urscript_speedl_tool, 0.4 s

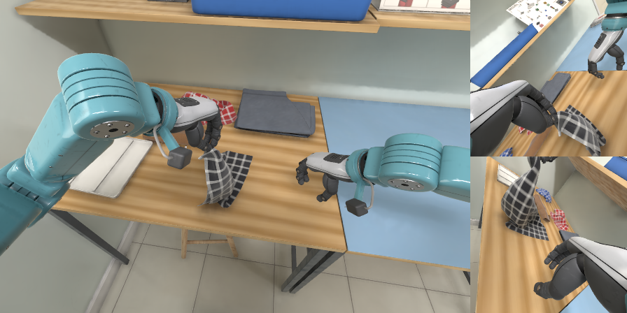R 184 431 277, 0 100 0, -53 0 85, 41, tips 15 19 124, 21 75 125, 4 75 125. L -53 302 297, 9 99 14, -51 17 -84, 0, tips 15 -42 122, 21 -56 125, 4 -55 124. Base. Head 9 49. Camera 1323, 0 75 66, 100 0 0

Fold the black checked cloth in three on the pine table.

speedl(in_tool([0.000, 0.000, 0.000, 0.00, 0.00, 0.00]), a=5) # right
rq_move(144) # right
set_thumb([0.000, 0.000, 0.000]) # right
set_index([0.000, 0.000, 0.000]) # right
set_middle([0.000, 0.000, 0.000]) # right
speedl(in_tool([0.011, 0.017, 0.015, -0.03, 0.00, 0.02]), a=5) # left
rq_move(255) # left
set_thumb([0.000, 0.000, 0.000]) # left
set_index([0.000, 0.000, 0.000]) # left
set_middle([0.000, 0.000, 0.000]) # left
set_base([0.000, 0.000, 0.000])
set_head([0.00, 0.00])
